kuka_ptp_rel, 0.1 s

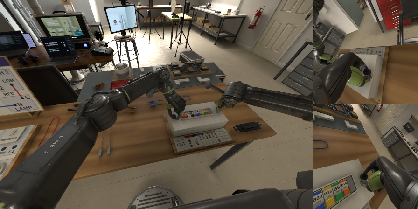R joints 95 75 -108 115 48 -79 97, 454 -423 96, 1 1 -100, 65 -76 0, 10, tips 14 30 124, 15 64 125, 6 45 63, -10 43 56, -22 42 51. L joints 80 -13 -82 42 112 -84 -85, 443 -163 95, 1 0 -100, 73 68 1, 10, tips 16 -30 124, 15 -64 125, 7 -45 62, -10 -43 56, -22 -42 50. Torso joints 446. Camera 103 -17 566, 68 -11 -73, -16 -99 0

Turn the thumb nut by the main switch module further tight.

R: PTP_REL {A1 -0.01, A2 0.05, A3 0.01, A4 -0.03, A5 -0.03, A6 0.35, A7 -0.77}
R: GRIP(0.0)
R: SET_thumb({thumb_x -2.5, thumb_y -12.5, thumb_z 4.5})
R: SET_index({index_x -2.0, index_y 11.5, index_z 4.0})
L: PTP_REL {A1 -0.06, A2 0.25, A3 0.04, A4 0.40, A5 -0.08, A6 0.45, A7 0.78}
L: GRIP(0.0)
L: SET_thumb({thumb_x 0.0, thumb_y 13.0, thumb_z 4.5})
L: SET_index({index_x -1.9, index_y -12.9, index_z 5.0})
